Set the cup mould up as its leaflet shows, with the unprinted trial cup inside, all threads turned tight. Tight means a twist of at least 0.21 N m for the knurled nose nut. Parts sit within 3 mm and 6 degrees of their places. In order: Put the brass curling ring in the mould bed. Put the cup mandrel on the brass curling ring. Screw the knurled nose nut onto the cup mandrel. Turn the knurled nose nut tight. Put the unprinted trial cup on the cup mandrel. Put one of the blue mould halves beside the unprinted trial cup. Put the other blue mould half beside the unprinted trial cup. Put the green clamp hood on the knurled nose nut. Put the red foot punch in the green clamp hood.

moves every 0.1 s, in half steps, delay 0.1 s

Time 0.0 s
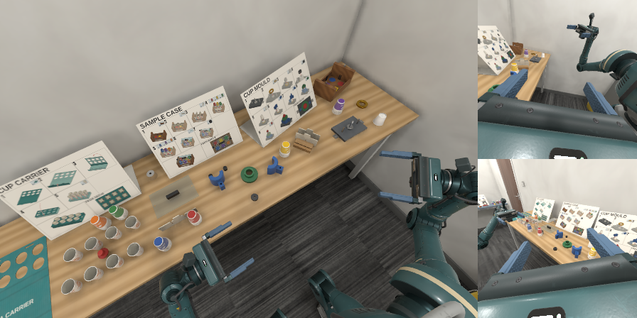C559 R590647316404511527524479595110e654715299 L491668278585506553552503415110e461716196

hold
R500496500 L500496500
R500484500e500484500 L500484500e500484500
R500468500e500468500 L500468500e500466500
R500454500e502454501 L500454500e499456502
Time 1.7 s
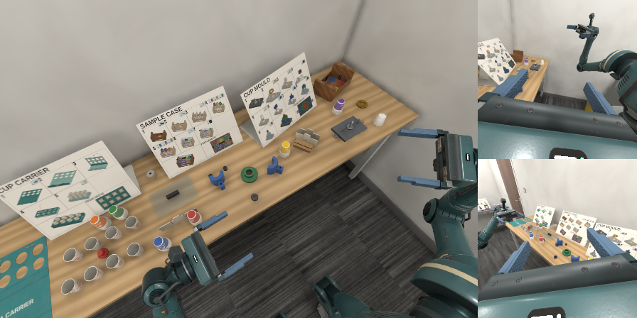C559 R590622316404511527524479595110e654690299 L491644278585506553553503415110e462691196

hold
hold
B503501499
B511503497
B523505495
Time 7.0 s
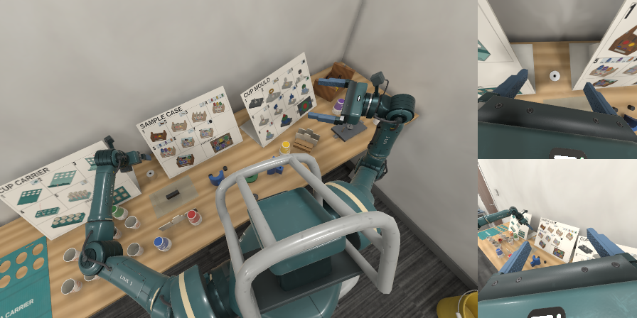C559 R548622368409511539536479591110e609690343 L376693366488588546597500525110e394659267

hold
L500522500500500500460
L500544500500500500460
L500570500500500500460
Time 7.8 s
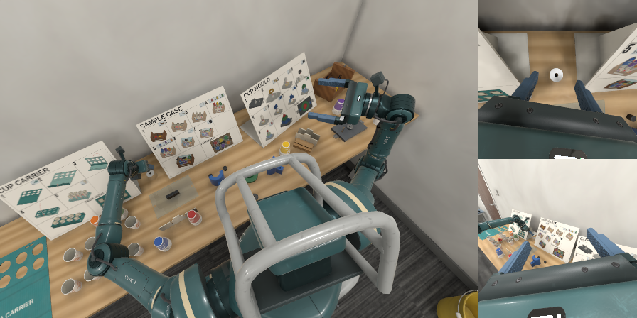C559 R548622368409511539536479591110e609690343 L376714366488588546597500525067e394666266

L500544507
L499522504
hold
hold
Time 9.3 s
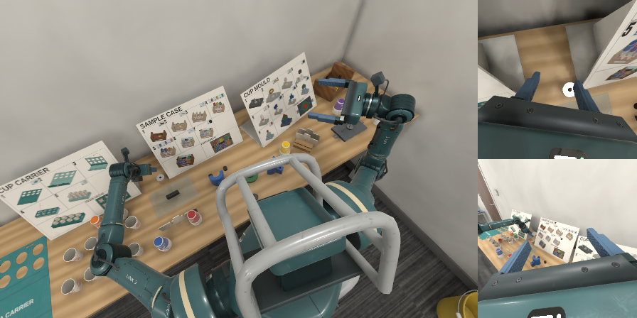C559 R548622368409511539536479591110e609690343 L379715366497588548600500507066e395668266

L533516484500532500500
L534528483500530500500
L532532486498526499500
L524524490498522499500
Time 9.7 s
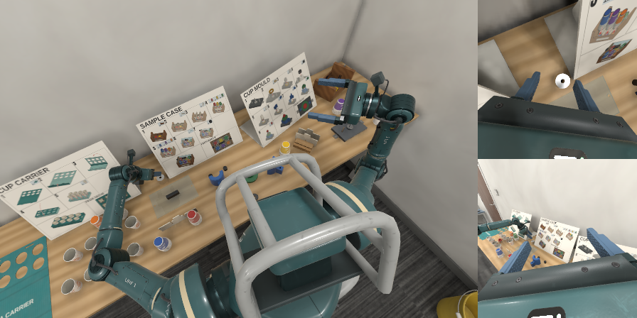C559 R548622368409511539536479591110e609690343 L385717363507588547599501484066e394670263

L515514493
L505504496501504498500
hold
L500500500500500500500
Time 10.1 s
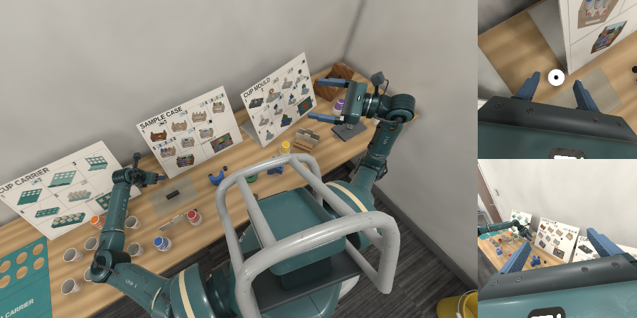C559 R548622368409511539536479591110e609690343 L389720362513588546596500474066e394671262

hold
hold
hold
hold
L500516503
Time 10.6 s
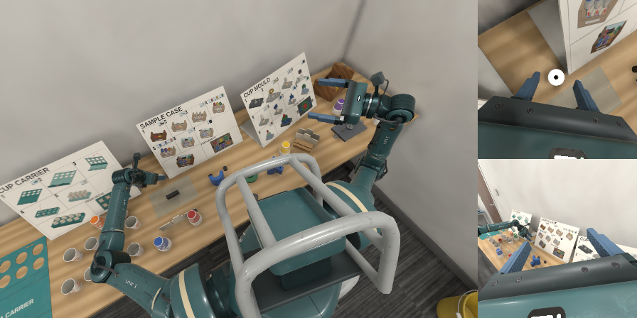C559 R548622368409511539536479591110e609690343 L389720362513588546596500474066e394671262

L503530507
L503538507
L501534508
L503530507
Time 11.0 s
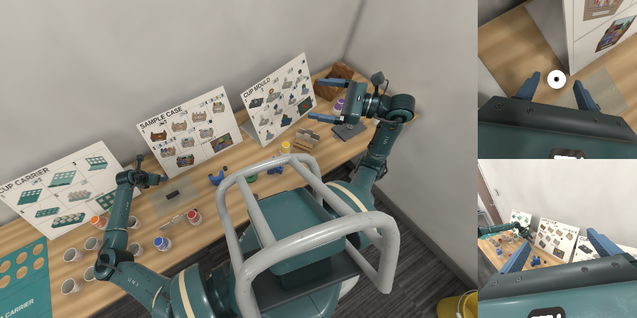C559 R548622368409511539536479591110e609690343 L389726363513588546596500474066e395674263

L501528506
L502518504
hold
hold
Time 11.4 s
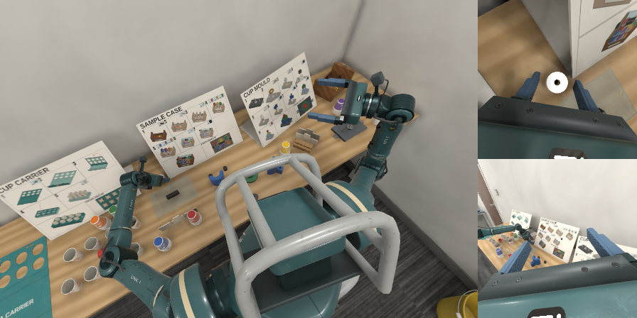C559 R548622368409511539536479591110e609690343 L389731364513588546596500474066e397676265

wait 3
L498500499500500500460
L498500499500500500460
L500500500500500500460
L500500500500500500460
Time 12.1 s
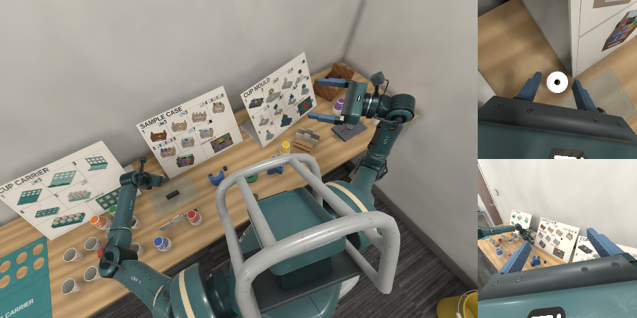C559 R548622368409511539536479591110e609690343 L389731364513588546596500474061e397676265

L500500500500500500460
L500500500500500500460
hold
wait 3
L500476500
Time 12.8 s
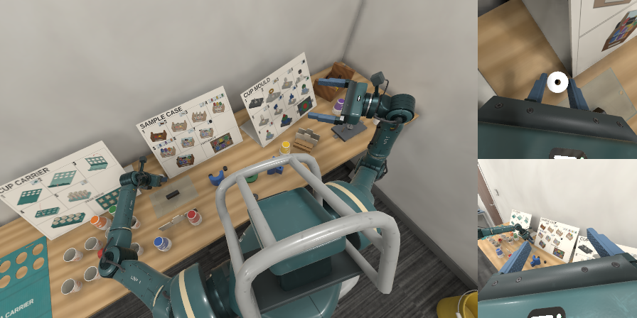C559 R548622368409511539536479591110e609690343 L389731364513588546596500474040e397676265

L500450500
L501428496
L502422487500498500500
L501412468500494500500
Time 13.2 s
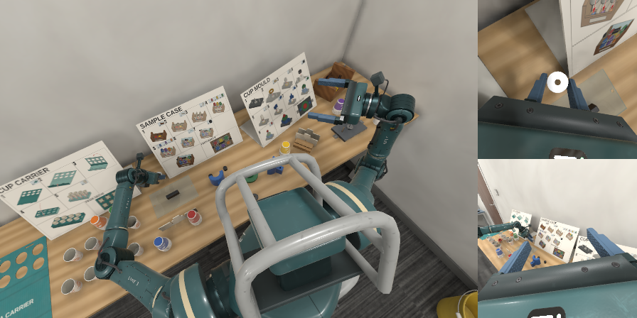C559 R548622368409511539536479591110e609690343 L389722364513588546596500474040e395672264

L502406452500492500500
L503404441500492500500
L504406439498492499500
L503412441500492497500
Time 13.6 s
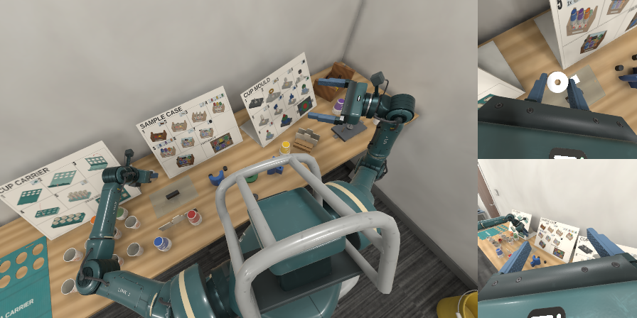C559 R548622368409511539536479591110e609690343 L390703354510588547598501479040e390665254

L502420445500492497500
L503436455500494500500
L504454471500496500500
L500478486
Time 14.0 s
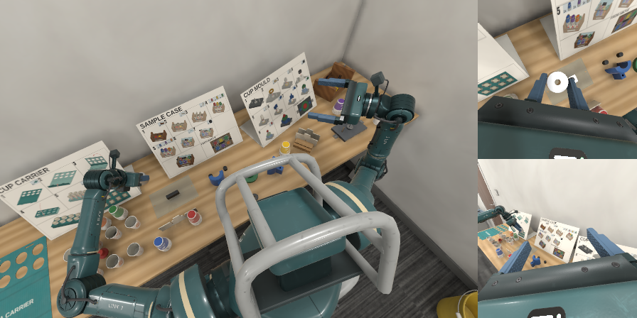C559 R548622368409511539536479591110e609690343 L390686343507588548599500484040e388659244

hold
L500500500
hold
hold
B499498499
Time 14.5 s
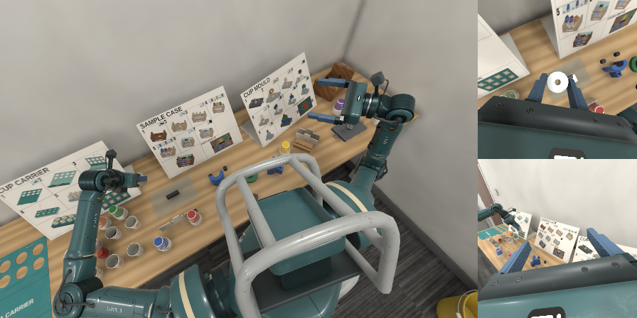C559 R548622368409511539536479591110e609690343 L391683341507588547599500485040e388658243

B499496498
B500493496
L500498500 B500490494
B500486492
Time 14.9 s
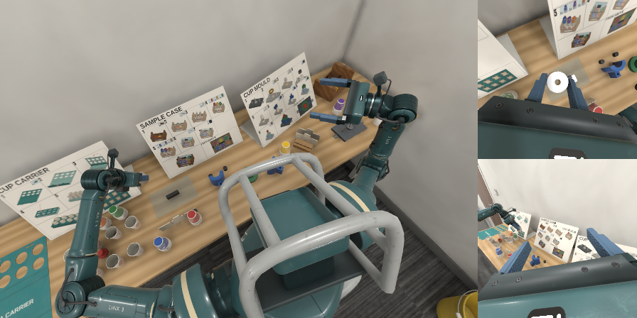C559 R550622369409511540537479591110e611690343 L393683342508588547599500484040e389658244

B500483491
B500481490
B499478488
B499476486
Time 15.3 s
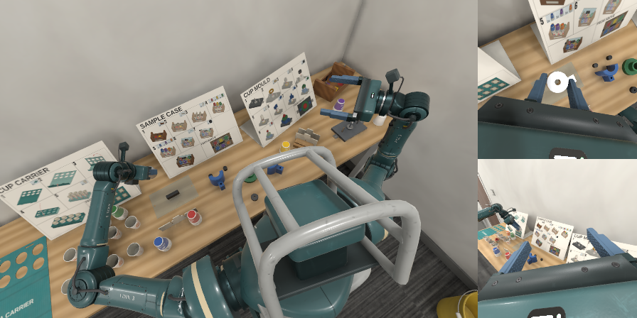C559 R559622371410511542539479590110e619690344 L401683349509588547598500482040e395658251

B499473485
B499471484
B499469482
B499467481
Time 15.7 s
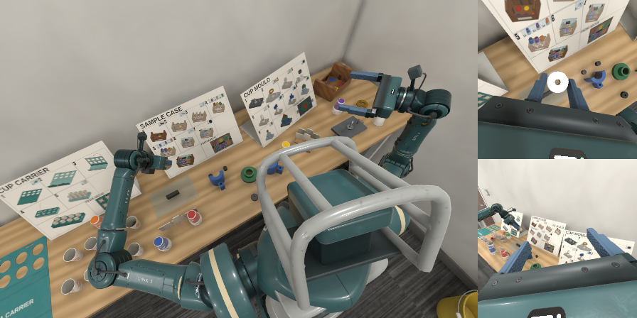C559 R574622375412511546543479588110e633690345 L415683359511588547597500478040e405658261

B499465481
B499463480
B499462479
B498461478
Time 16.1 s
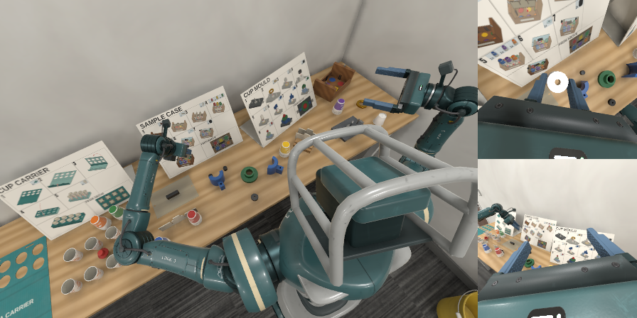C559 R594622378415511551548479585110e651690345 L434683372514588546596500472040e418658275

B498461478
B499460477
B499460477
B499460477
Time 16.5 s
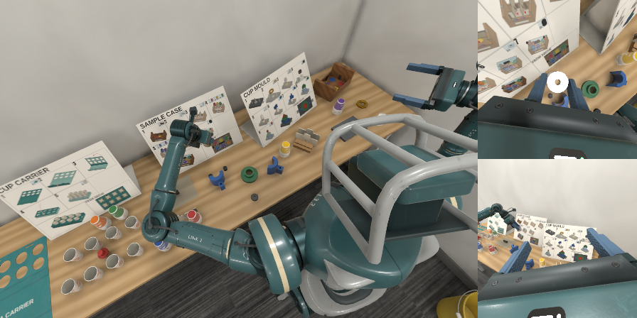C559 R617622380418511556553479582110e672690344 L457683385517588545594500466040e435658289

B498460478
B498460478
B498460478
B499461478
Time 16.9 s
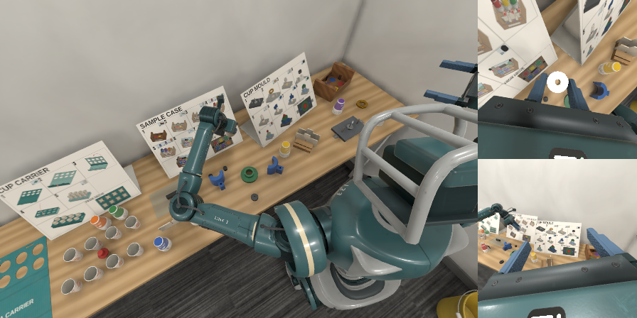C559 R640622381422511562559479578110e693690341 L482683396520588544591500459040e453658302

B499462479
B499464480
B499465480
B499467481
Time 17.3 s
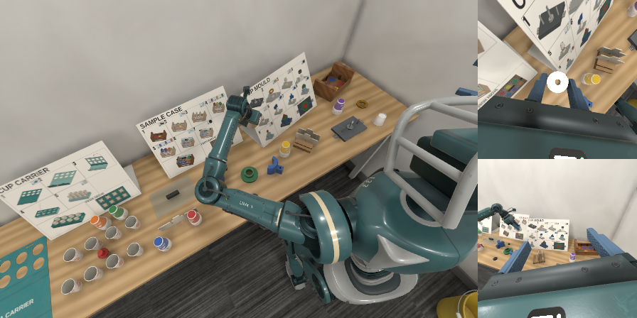C559 R663622381426511566564479574110e713690337 L505683406522588542589500454040e471658314

B499469483
B499471484
B499473485
B499476486
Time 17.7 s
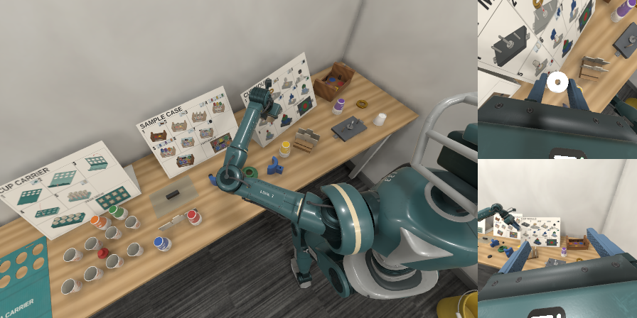C559 R679622380429511570567479571110e729690333 L523683412524588541586500450040e486658322

B500478488
B500481489
B500484491
B499487492
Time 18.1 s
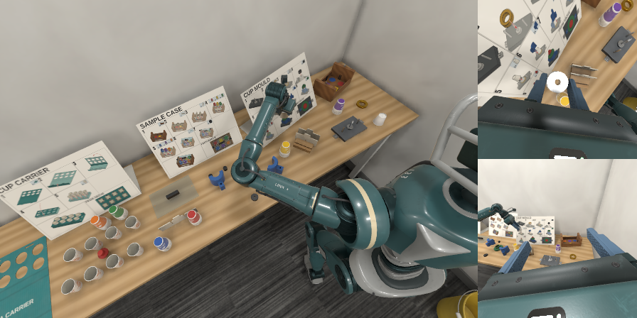C559 R695622378432511573570479568110e740690330 L540683417526588540584500446040e497658328

B499489494
B500492496
B500495498
hold
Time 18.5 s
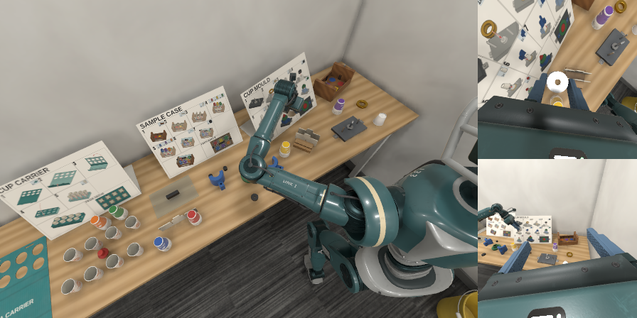C559 R701622377434511574571479567110e746690328 L547683419527588540583500444040e503658331

hold
hold
hold
hold
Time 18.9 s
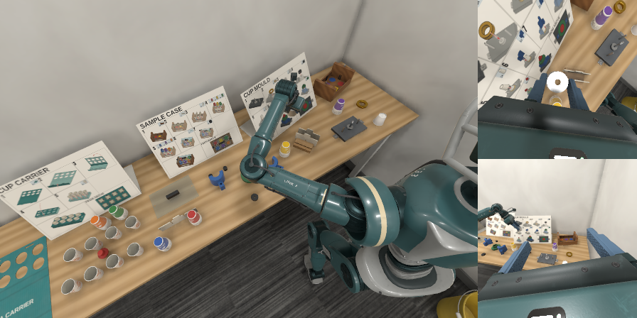C559 R701622377434511574571479567110e746690328 L548683419527588540583500444040e503658331

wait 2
R501502506498500503500
R500502514494500505500
R500504524491500509500e495502511
R499508532489498512500e488506516
